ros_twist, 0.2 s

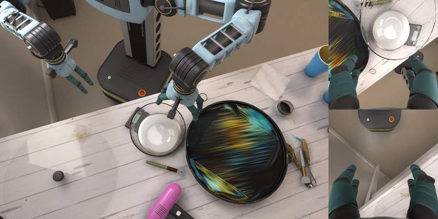R 436 36 85, 0 0 -100, 0 100 0, 112, tips 19 -66 131, 19 66 131, -19 66 131, -19 -66 131. L 380 425 160, 0 0 -100, 3 -100 0, 109, tips 19 62 131, 19 -63 131, -19 -63 131, -19 63 131. Camera 649 479 812, -33 -13 -93, -45 89 4

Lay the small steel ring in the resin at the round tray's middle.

right_twist: {linear: {x: 0.000, y: 0.000, z: 0.000}, angular: {x: 0.00, y: 0.00, z: 0.00}}
right_gripper: {position: 0.112}
right_thumb: {thumb_x: 0.000, thumb_y: 0.000, thumb_z: 0.000}
right_index: {index_x: 0.000, index_y: 0.000, index_z: 0.000}
right_middle: {middle_x: 0.000, middle_y: 0.000, middle_z: 0.000}
right_ring: {ring_x: 0.000, ring_y: 0.000, ring_z: 0.000}
left_twist: {linear: {x: -0.101, y: 0.016, z: -0.031}, angular: {x: 0.03, y: -0.03, z: 0.45}}
left_gripper: {position: 0.089}
left_thumb: {thumb_x: 0.000, thumb_y: -0.029, thumb_z: 0.001}
left_index: {index_x: 0.000, index_y: 0.026, index_z: 0.002}
left_middle: {middle_x: 0.000, middle_y: 0.026, middle_z: 0.002}
left_ring: {ring_x: 0.000, ring_y: -0.026, ring_z: 0.001}
